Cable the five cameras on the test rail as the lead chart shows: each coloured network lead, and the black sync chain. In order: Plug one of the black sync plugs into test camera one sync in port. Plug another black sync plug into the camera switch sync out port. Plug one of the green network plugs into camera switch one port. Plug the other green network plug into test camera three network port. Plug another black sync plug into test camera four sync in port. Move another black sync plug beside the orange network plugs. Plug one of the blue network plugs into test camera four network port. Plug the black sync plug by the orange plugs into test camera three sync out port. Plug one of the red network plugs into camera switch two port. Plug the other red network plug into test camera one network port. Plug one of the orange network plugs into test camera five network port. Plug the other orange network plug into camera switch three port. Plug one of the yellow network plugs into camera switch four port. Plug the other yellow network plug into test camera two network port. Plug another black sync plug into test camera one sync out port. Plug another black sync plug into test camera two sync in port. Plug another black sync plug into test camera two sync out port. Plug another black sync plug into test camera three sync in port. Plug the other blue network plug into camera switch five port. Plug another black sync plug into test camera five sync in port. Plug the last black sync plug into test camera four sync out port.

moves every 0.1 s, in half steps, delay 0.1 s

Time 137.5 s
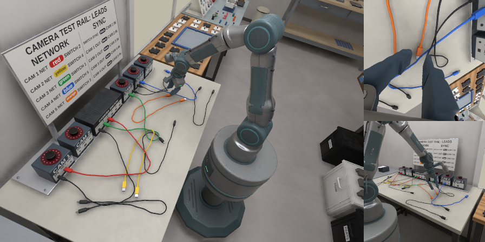C548 R519694475485594531459466585028e585570413

hold
R504506484500500500479
R503516472
R500530482
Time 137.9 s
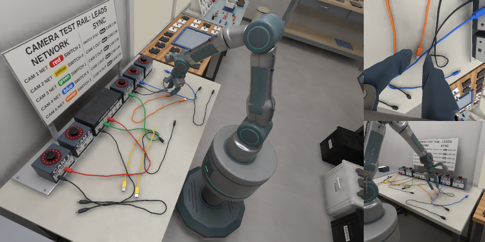C548 R519695474485594531460466585028e584570413

R496542500
R495544509
R496534512500500500489
R497518510
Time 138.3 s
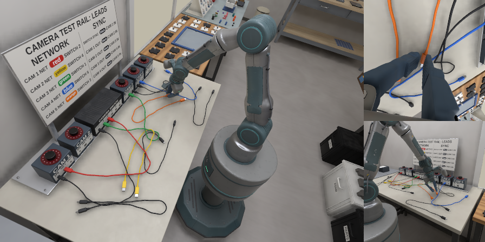C548 R518704473486594531459466585004e579572416

R496504512501500503515
R495496513
R495498513
R495506509
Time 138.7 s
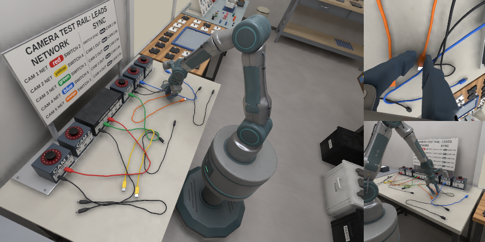C548 R517706476485594531460466585019e577574418

R497512505
R498510504
R501506503
R503506499
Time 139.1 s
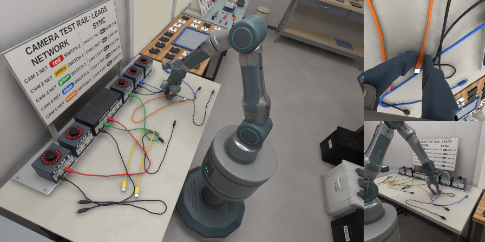C548 R516709477485594531460466585019e575575420

R502506496
hold
hold
R501504498500500500482
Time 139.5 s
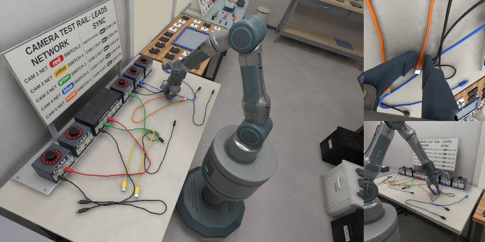C548 R516709477485594531460466585018e574576421

hold
hold
hold
hold
